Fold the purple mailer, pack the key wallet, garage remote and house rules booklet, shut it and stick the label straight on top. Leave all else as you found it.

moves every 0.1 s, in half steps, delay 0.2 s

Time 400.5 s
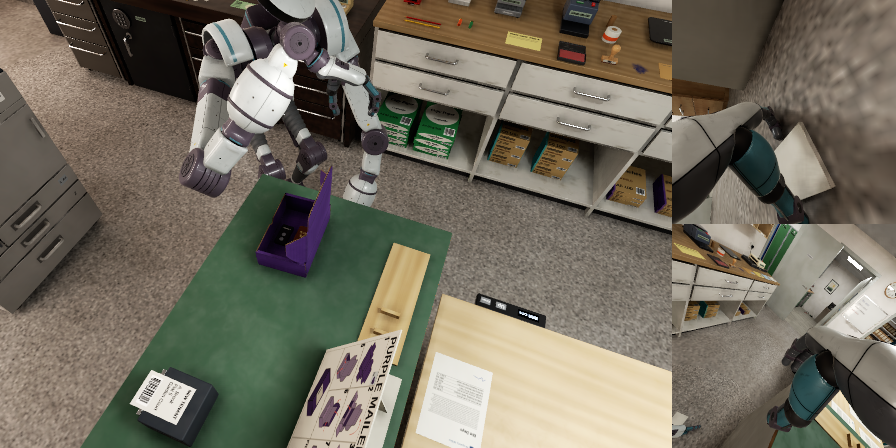C554 R516698498517598490598482494080t521508653i530608654m506608655e411727458 L555967537557579520486486598119t522525648i533404627m506310626e548815594

L499506504
L499506507m500501502
L501506508
L501506508
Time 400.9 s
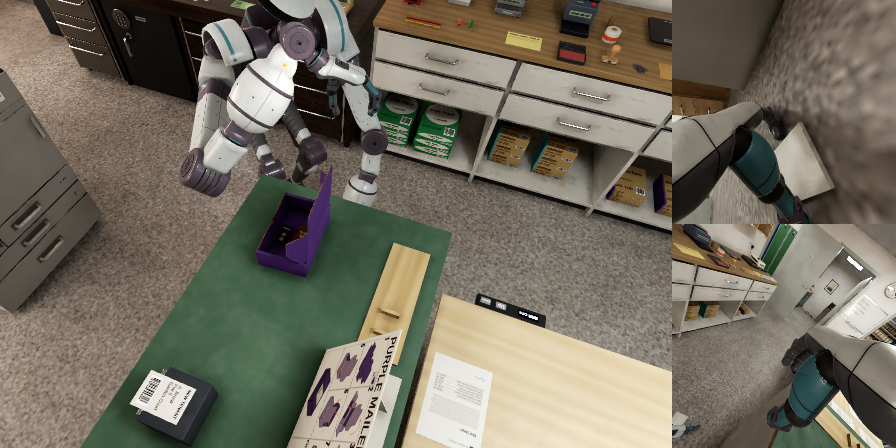C554 R516698498517598490598482494080t521508653i530608654m506608655e411727458 L555967537557580519486487598119t522525648i533405627m506311626e547816594

L501506508m500499499
Li500501501
hold
hold
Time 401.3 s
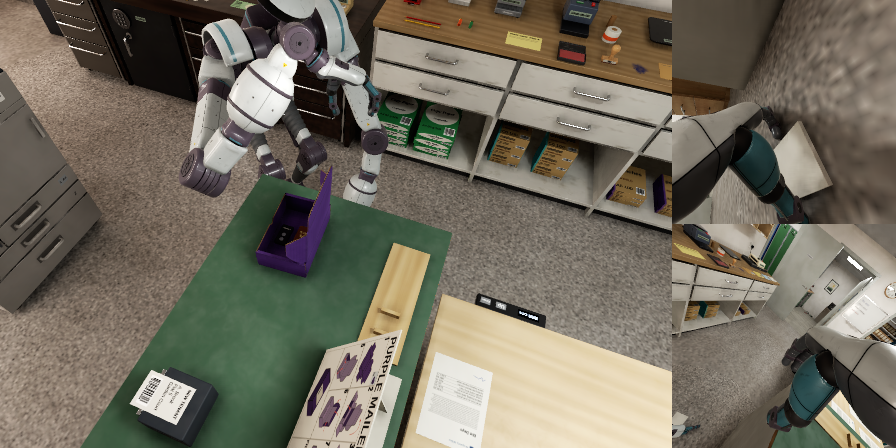C554 R516698498517598490598482494080t521508653i530608654m506608655e411727458 L555967538557580519486487598119t522525648i533404627m506312627e548816595

Lt499489504
Lt496492503
hold
hold
Lt499499500
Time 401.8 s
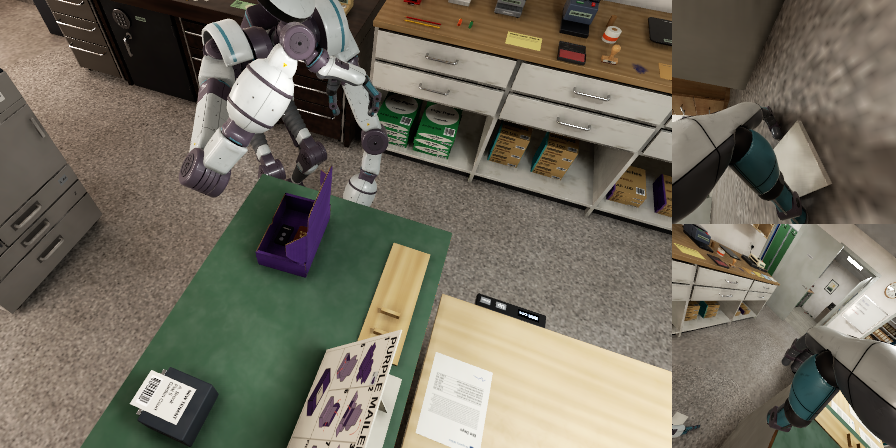C554 R516698498517598490598482494080t521508653i530608654m506608655e411727458 L555967538557580519486487598119t519517651i532404627m506311626e548816595

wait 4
Lt500501500i501500500
Li501500500
Li500500501
Lt500499500i500500501
hold
hold
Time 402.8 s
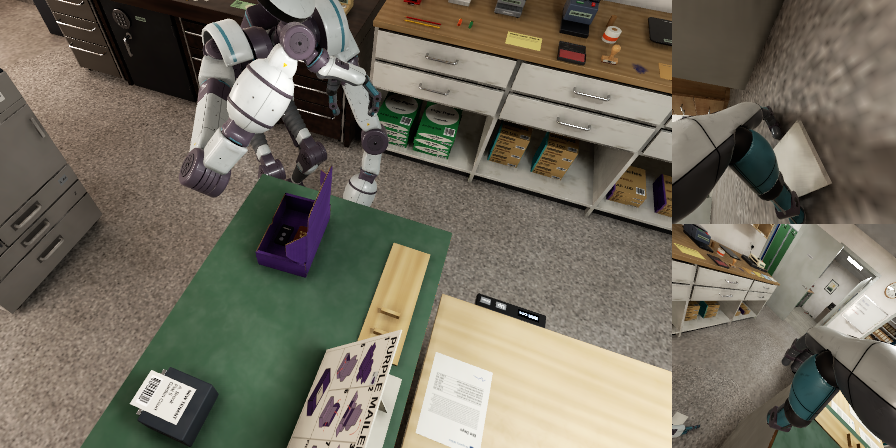C554 R516698498517598490598482494080t521508653i530608654m506608655e411727458 L555967538557580519486487598119t518517651i532403626m506311626e548816595

L502504504501500498500t500501500
L502504504500500500500
L502504504498500499500t500501500
L500504503498500499500t500499500
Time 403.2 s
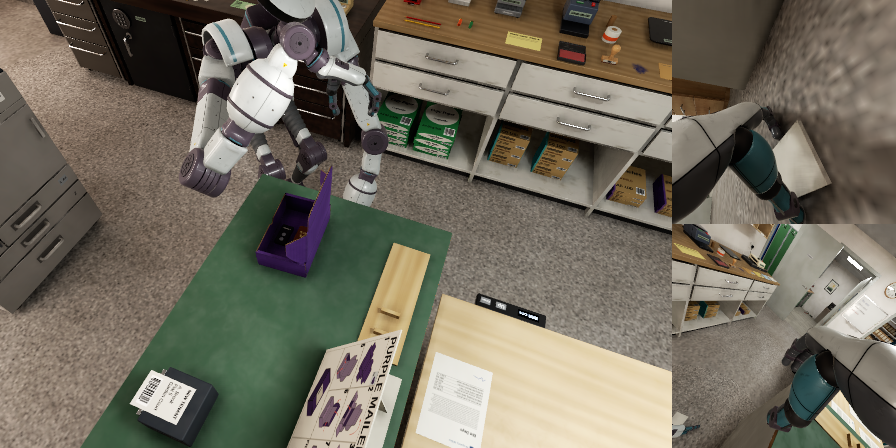C554 R516698498517598490598482494080t521508653i530608654m506608655e411727458 L555967538557580518486487598119t518516651i532403626m506311626e548816595

hold
hold
hold
Lt501501500
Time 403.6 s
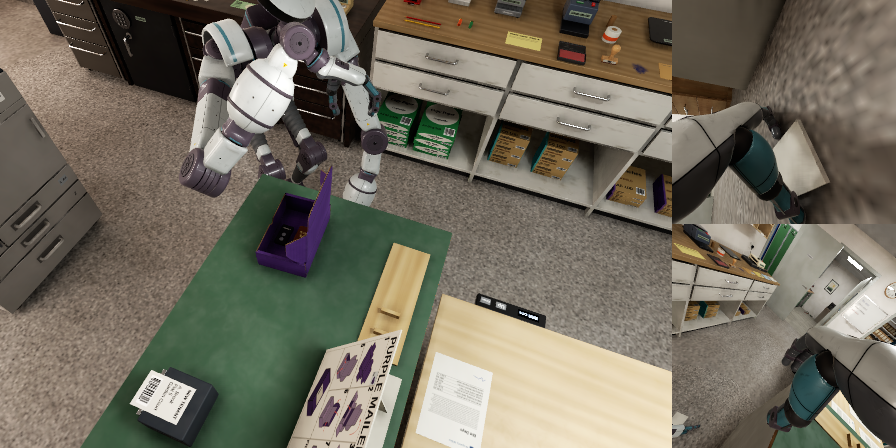C554 R516698498517598490598482494080t521508653i530608654m506608655e411727458 L555968539558580517486489598119t518516651i532403627m506311626e547816596

hold
Lt500501500
hold
Lt499500500
Lt500499500
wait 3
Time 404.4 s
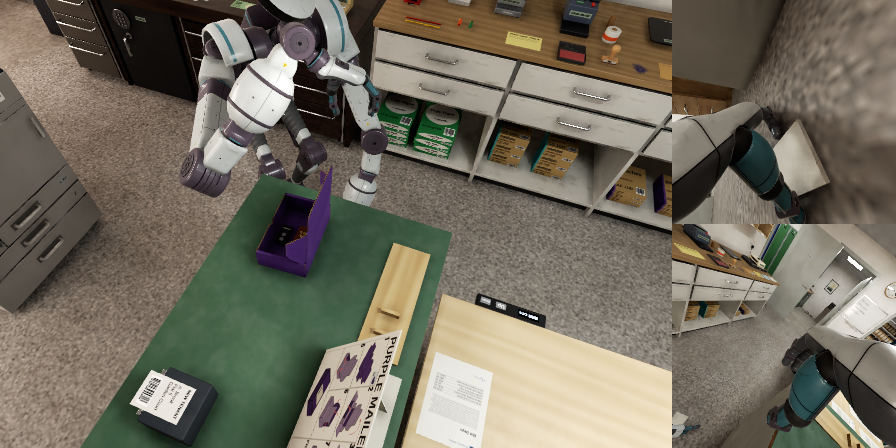C554 R516698498517598490598482494080t521508653i530608654m506608655e411727458 L555968539558580517486489598119t518516651i532403627m506311626e547816596

Lt500501500
hold
hold
L500502500504500501500t500499500
L500502500506500500500
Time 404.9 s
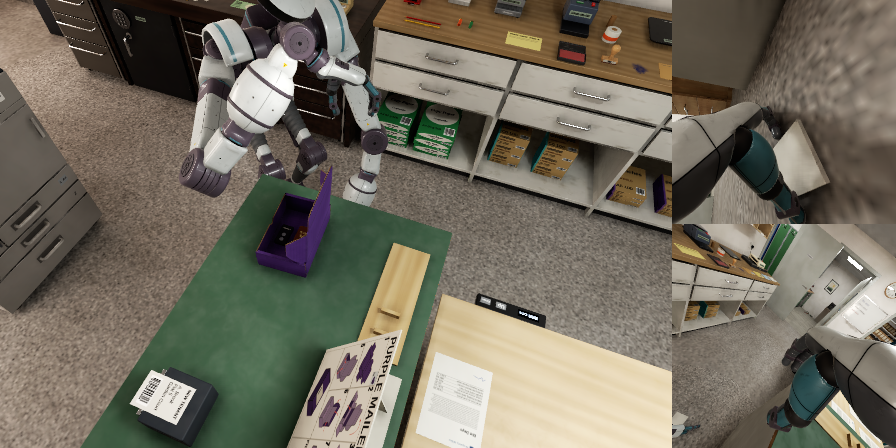C554 R516698498517598490598482494080t521508653i530608654m506608655e411727458 L555968539558580517486489598119t518516651i532403627m506311626e547816596

Lt500499500
L500502500503500500500t500501500
hold
hold
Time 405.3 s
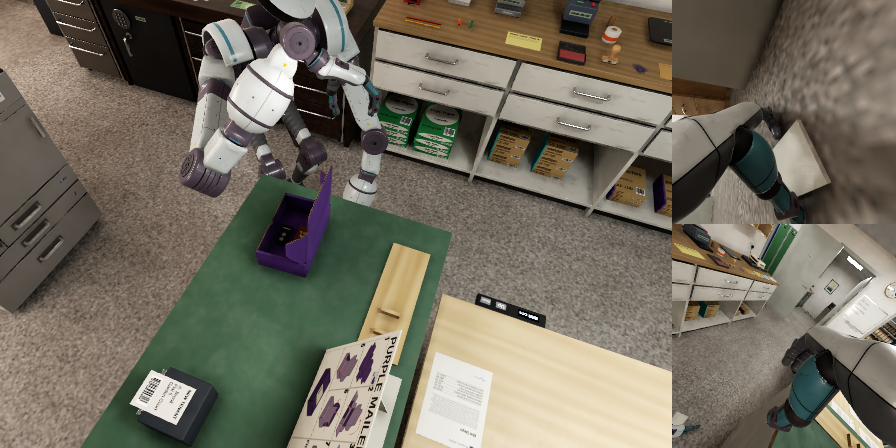C554 R516698498517598490598482494080t521508653i530608654m506608655e411727458 L555967538558579518486487598119t518516651i532404627m506311626e547816595

Lt503496502
Lt501500500
Lt499495501
Lt498495501
Lt498496501
Lt500499500
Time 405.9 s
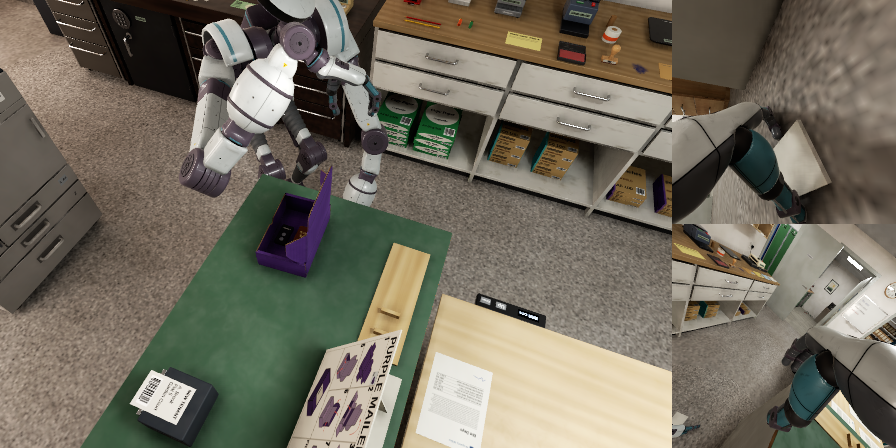C554 R516698498517598490598482494080t521508653i530608654m506608655e411727458 L555967538558580519486487598119t519515651i532404627m506311626e548816595

Lt500501499
hold
Lt501501500
Lt501502500
hold
Lt499500500
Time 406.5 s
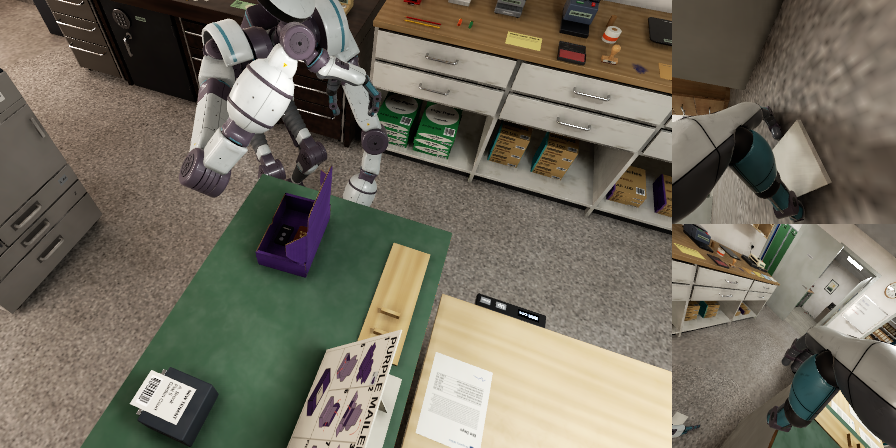C554 R516698498517598490598482494080t521508653i530608654m506608655e411727458 L555967538558580519486487598119t518512651i532404627m506311626e548816595

hold
hold
Lt499500500
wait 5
L502502501504500501500
L500500500506500500500
L500500500506500500500
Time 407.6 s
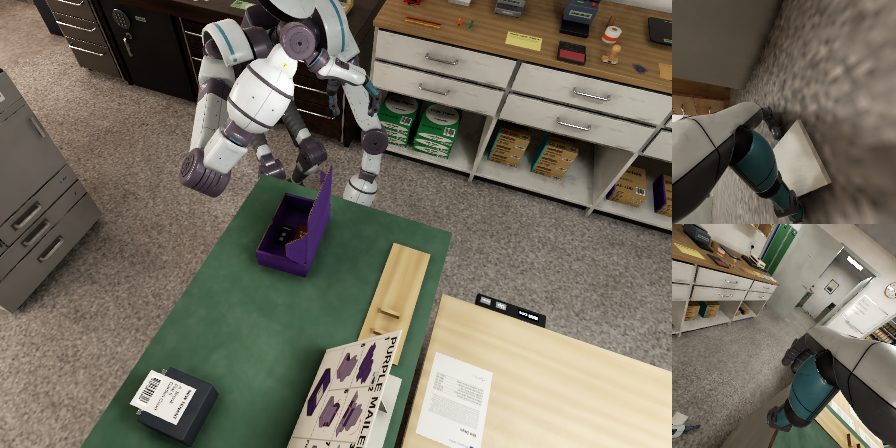C554 R516698498517598490598482494080t521508653i530608654m506608655e411727458 L555967538558580519486487598119t517512652i532404627m506311626e548816595

L499502502
hold
hold
Lt502500500
Lt502502499
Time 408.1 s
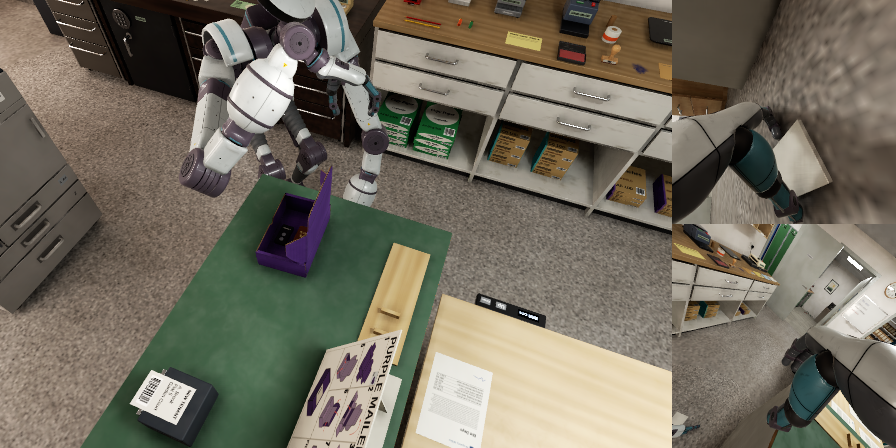C554 R516698498517598490598482494080t521508653i530608654m506608655e411727458 L555967538557579521486485598119t518513652i532404627m506311626e548815595

Lt500500499
Lt499500500
Lt502500500
Lt501501500
Lt502500500
Lt502500500
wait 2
L502504501498500499500t500499501
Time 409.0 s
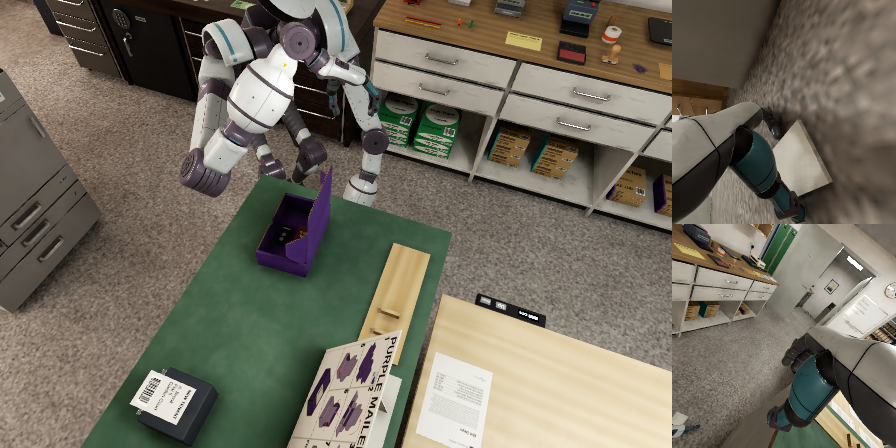C554 R516698498517598490598482494080t521508653i530608654m506608655e411727458 L555967538557579521486485598119t521513651i532404627m506311626e548815595

L500504503496500499500
Lt499498500
Lt497497500
L500502500500500500500t497498500
Lt501500500
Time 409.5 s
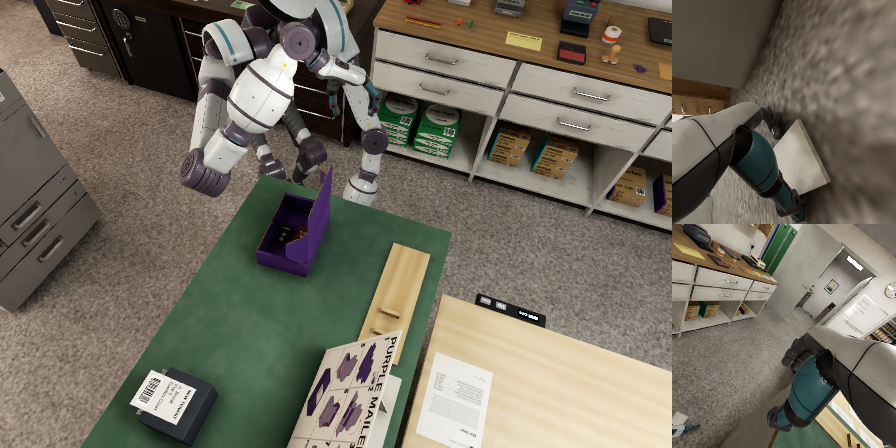C554 R516698498517598490598482494080t521508653i530608654m506608655e411727458 L555967539558579519486487598119t521512652i532403627m506310626e548816596

Lt502501500
Lt501509497m500505506
Lt502499501
Lt501504499m500504504
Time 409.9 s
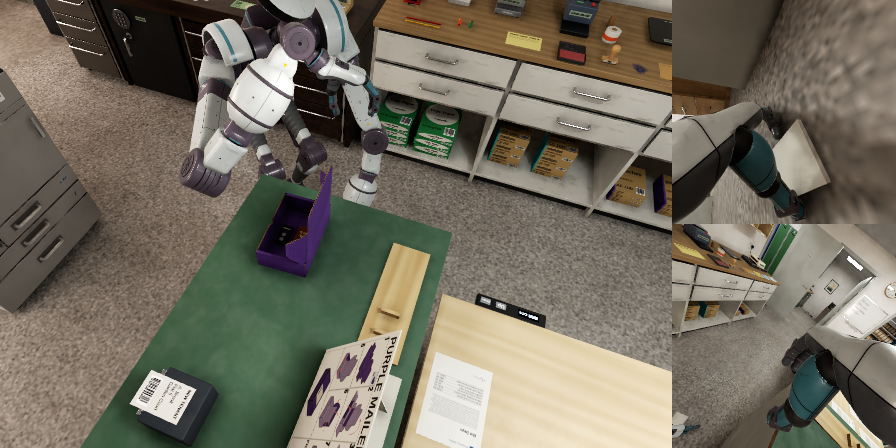C554 R516698498517598490598482494080t521508653i530608654m506608655e411727458 L555967539558580519486488598119t520511652i532404627m506311626e548816596

Lt499496501
Lt496497500
Lt497497501m500501501
Lt500499500
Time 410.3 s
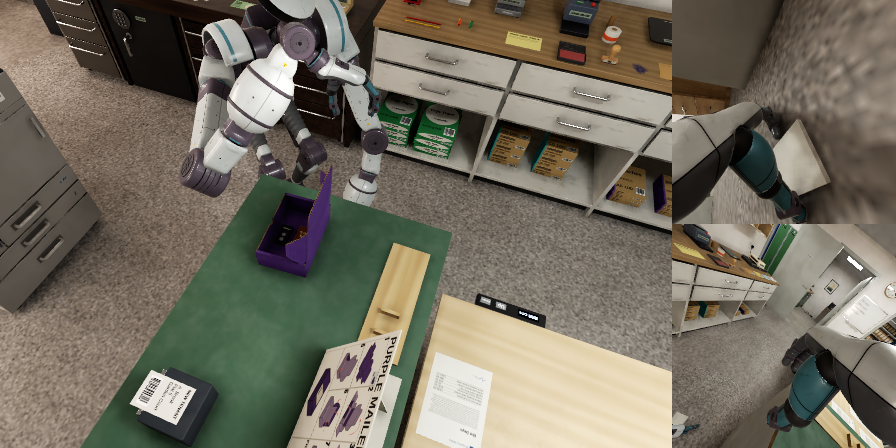C554 R516698498517598490598482494080t521508653i530608654m506608655e411727458 L555967539558580519486488598119t520514651i532404627m506315631e548816596

Lt499500500
Lt500499500
Lt499500500
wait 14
L500502500499500502500
L500500500497500500500
L500498500494500500500
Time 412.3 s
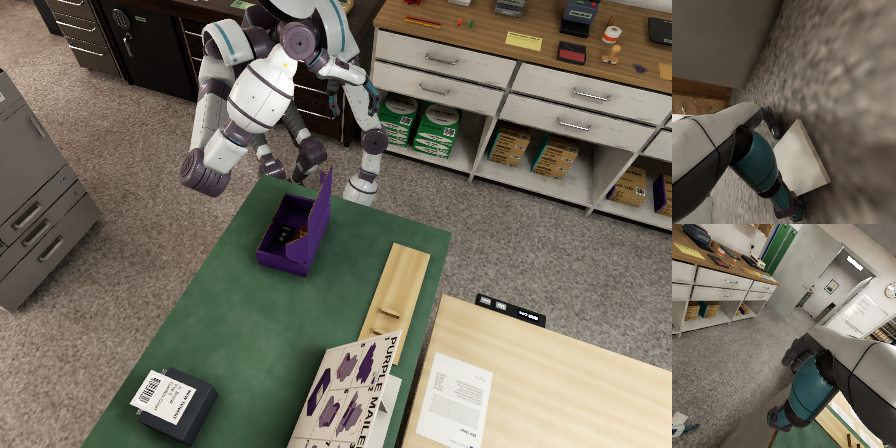C554 R516698498517598490598482494080t521508653i530608654m506608655e411727458 L555967539558580519486488598119t517511652i532404627m506316632e548816596

L500498500493500499500
L502496501493500499500
L499496502493502499500
L500496503492500501500
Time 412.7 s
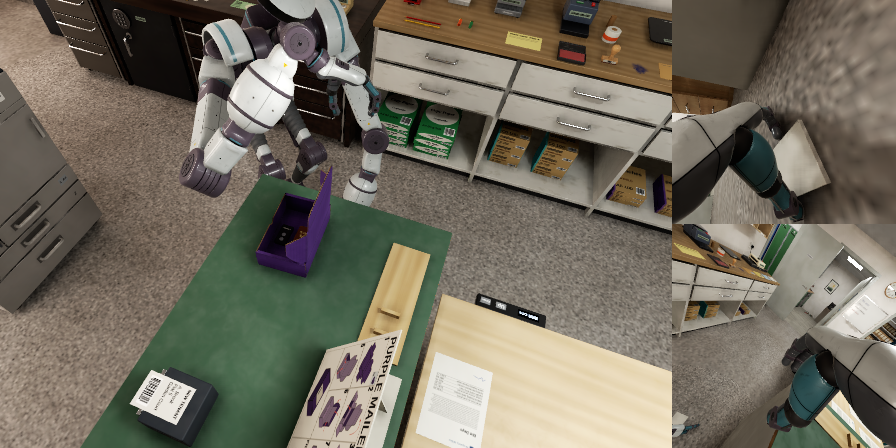C554 R516698498517598490598482494080t521508653i530608654m506608655e411727458 L555967539557580516485491598119t517511652i532404627m506316632e548816597

L499496502493500502500
hold
hold
hold
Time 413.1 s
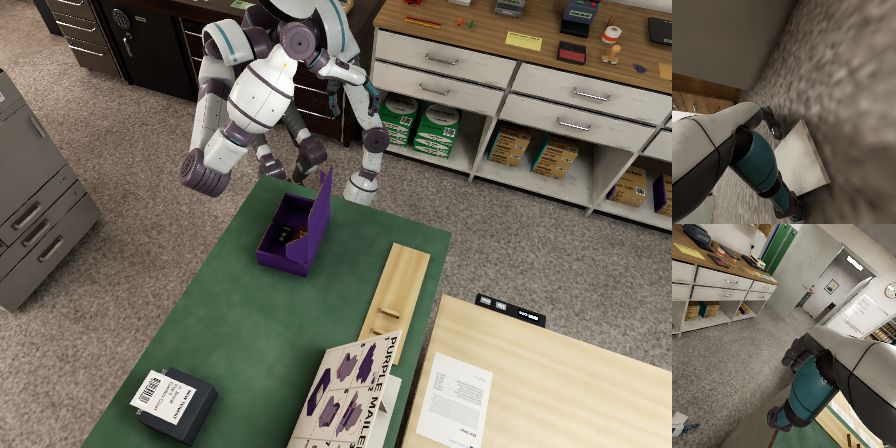C554 R516698498517598490598482494080t521508653i530608654m506608655e411727458 L555966539557581512486496599119t517511652i532404627m506316632e549816598

hold
L501502498504500498500t500501500
L501506496507500498500
L498506496508500499500
L498506499510500501500
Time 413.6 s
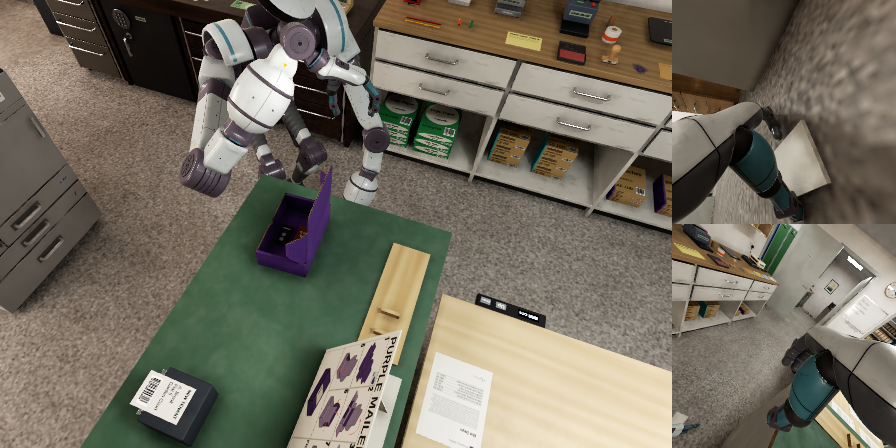C554 R516698498517598490598482494080t521508653i530608654m506608655e411727458 L555966539557581512486496599119t517511652i532404627m506316632e549816598

L500504497508500499500t500499500
L500504497506500500500
hold
Lt500501500
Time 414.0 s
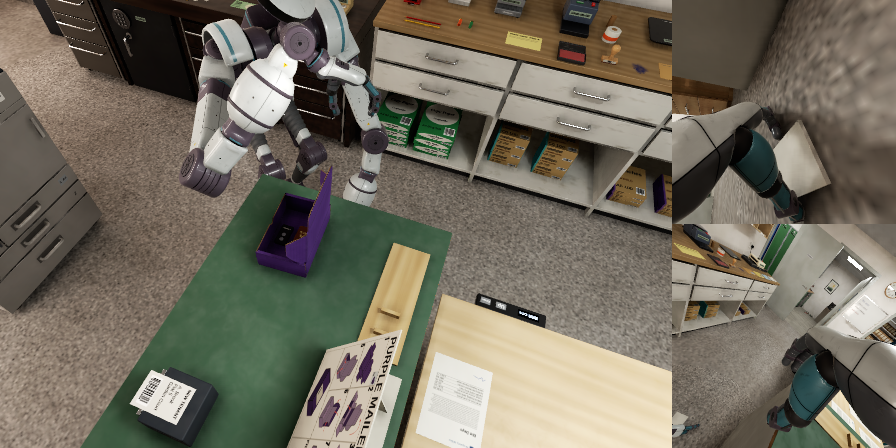C554 R516698498517598490598482494080t521508653i530608654m506608655e411727458 L555967538558580517486490598119t517512652i532404627m506316632e547816596

Li500500501
hold
Lt500499500
hold
Li501503502
Lt500501500
Lt500502499
L500504503503500500500
Lt500499500
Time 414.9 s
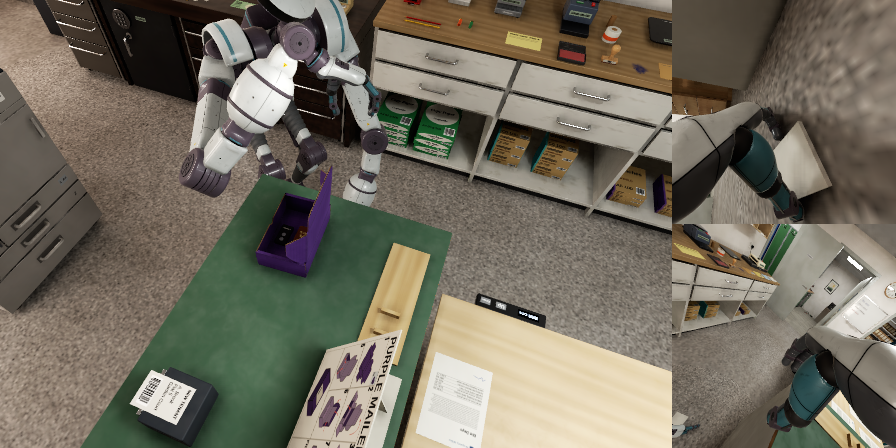C554 R516698498517598490598482494080t521508653i530608654m506608655e411727458 L555967538558580517486489598119t517512652i532406629m506316632e547816596

Lt499500500
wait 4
L500504506500500500500
L500504506497500500500
L500504506496500499500
